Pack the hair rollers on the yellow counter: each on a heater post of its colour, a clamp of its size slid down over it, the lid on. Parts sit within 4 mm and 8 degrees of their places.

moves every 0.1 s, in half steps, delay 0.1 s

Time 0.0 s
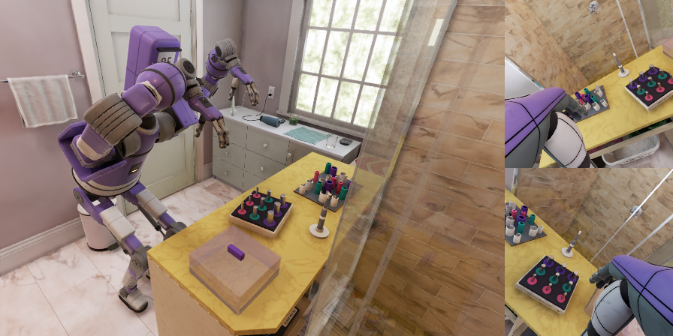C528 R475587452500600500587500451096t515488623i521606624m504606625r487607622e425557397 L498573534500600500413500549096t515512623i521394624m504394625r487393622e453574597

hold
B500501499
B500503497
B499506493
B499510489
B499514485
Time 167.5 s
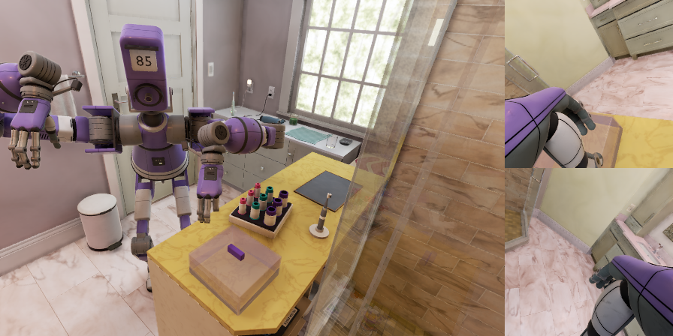C528 R373587405500600500512500401096t515488623i521606624m504606625r487607622e308580438 L481621394500600500500500600032t515475624i523429625m506429625r490460565e529590474

L540510469500538500500t500501500i501501500m500501500r500500501
L540510469500538500500t500497500i500501500m500502500r500500499
L542512467499540502500t500503501i500499500m500499501r500500501
L540512469499538502500
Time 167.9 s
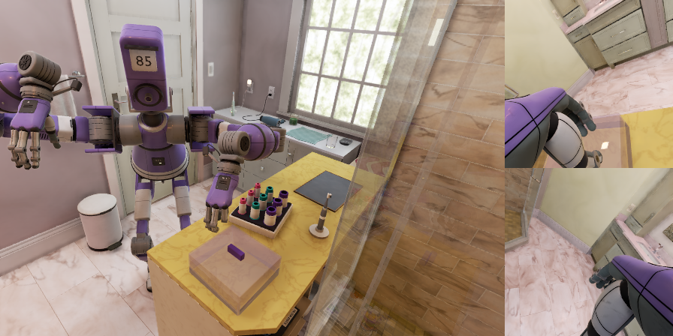C528 R373587405500600500512500401096t515488623i521606624m504606625r487607622e308580438 L489623388500600501527500596029t515474624i523430625m506430625r490460565e530594475

L540514469498538499500e493506486
L539514468498538499500
L538514469498536499500
L538516472498534499500
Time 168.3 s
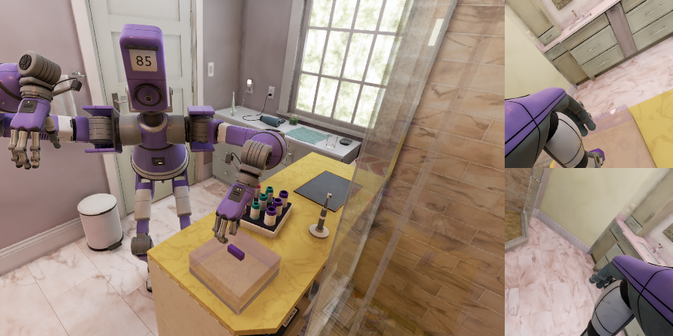C528 R373587405500600500512500401096t515488623i521606624m504606625r487607622e308580438 L497626381500600500552500586033t515477624i523429625m506429626r490460566e527595470

L531518477498530499500
L523518483500524500500
L511512491
hold
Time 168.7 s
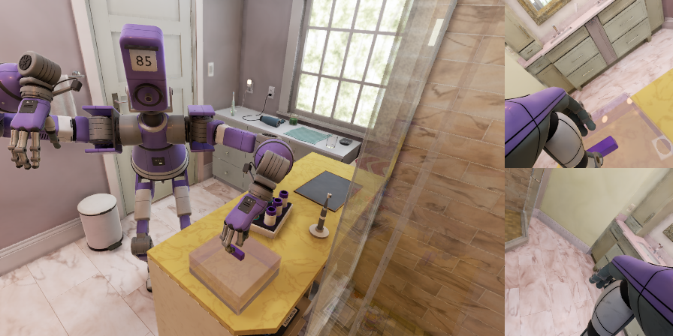C528 R373587405500600500512500401096t515488623i521606624m504606625r487607622e308580438 L502629377499600500565501576033t515477624i523429625m506429626r490460566e524597466

L500500500
hold
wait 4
L498500499
hold
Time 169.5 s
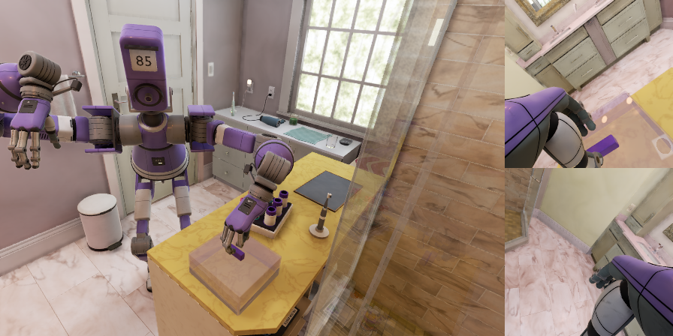C528 R373587405500600500512500401096t515488623i521606624m504606625r487607622e308580438 L502629377500600500565500576033t515477624i523429625m506429626r490460566e524598465

hold
hold
L500510503500502500500
L500522503
L500528503
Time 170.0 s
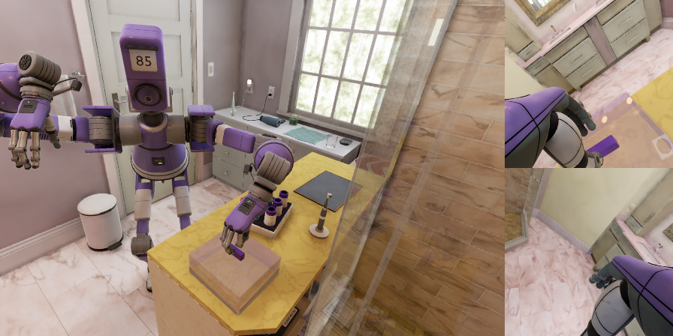C528 R373587405500600500512500401096t515488623i521606624m504606625r487607622e308580438 L502630377500600500565500576033t515477624i523429625m506429626r490460566e524598465

L499526502t500497500i500502500m500503500
L499526502t500491500i500507500m500509500
L500522500t500488500i500511500m500513500
L500514500t500490500i500511500m500506499
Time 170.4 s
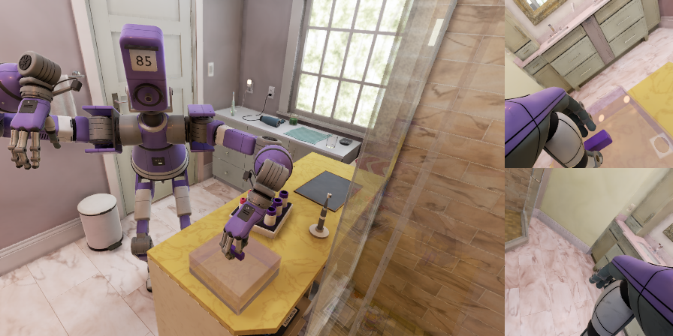C528 R373587405500600500512500401096t515488623i521606624m504606625r487607622e308580438 L502636378500600500566500575022t515471625i524434625m506435626r490460566e525601466

Lt500496500i500505500m500506499
L500502500t500499499i500500499m500502499
Lt501493497i499502498m500505498r500500499
Lt501486495i499506498m499507497r500500497
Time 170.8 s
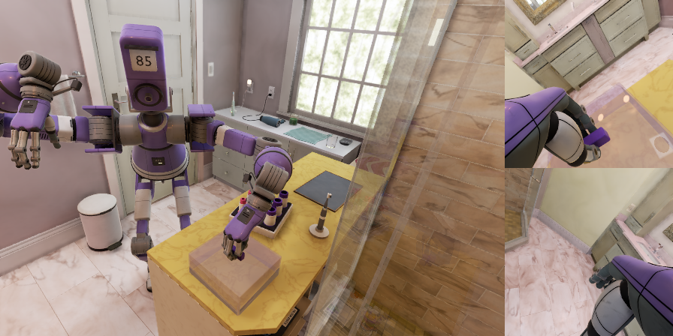C528 R373587405500600500512500401096t515488623i521606624m504606625r487607622e308580438 L502637378500600500566500575014t515468625i524439625m507440626r490460566e525601466

Lt502482494i499508498m499509496
Lr500500497
L500498500r500500497
L502482501r500500497
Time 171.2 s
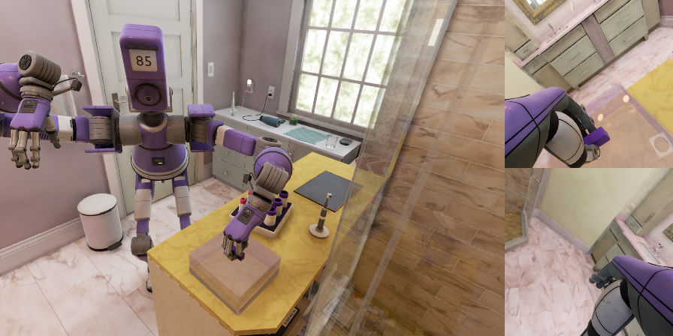C528 R373587405500600500512500401096t515488623i521606624m504606625r487607622e308580438 L502637378500600500566500575011t515466624i524441625m506441625r490460563e525602466

L500460503500498500500r500500497
L502428510498492499500e505466510
L506408521498484499500r500499497e511454520
L512408535500474500500
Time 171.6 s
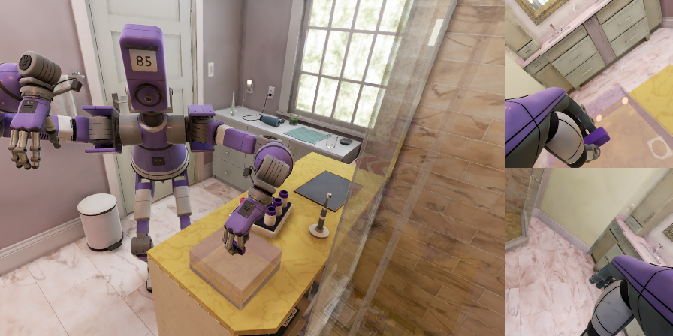C528 R373587405500600500512500401096t515488623i521606624m504606625r487607622e308581437 L503628379500600500563500578011t515466624i524440625m506440625r490459559e526596468

L514424544502466501500
L518444550500462500500r500499498
L518460550500462500500
L518474550500462500500
